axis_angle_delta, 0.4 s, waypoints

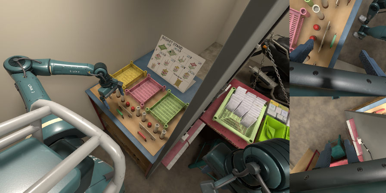R 361 -162 471, -1 0 -100, 0 100 0, 32. L 324 371 217, 9 -29 -95, -95 -32 0, 110. Base. Camera 170 -72 897, 37 44 -82, 81 -59 5

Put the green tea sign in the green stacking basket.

right position: -0.2 0.0 0.1; rotation: 0.00 -0.98 -0.19 0.4
left position: -0.1 0.0 0.0; rotation: 0.46 -0.50 -0.74 0.2
base: 3.2 -0.4 0.0
